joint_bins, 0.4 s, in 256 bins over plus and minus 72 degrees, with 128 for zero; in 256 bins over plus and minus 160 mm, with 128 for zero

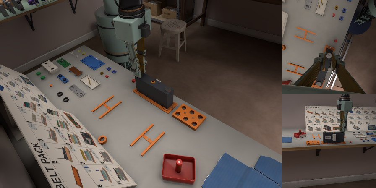R joints 33 32 120 0 28 136, 572 -349 124, 0 0 -100, -20 98 0, 22. Torso joints 144. Base. Camera 1051 -761 606, -54 46 -71, 71 70 -9

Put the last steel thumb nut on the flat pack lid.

128 128 128 128 128 163 47 128 128 128 128
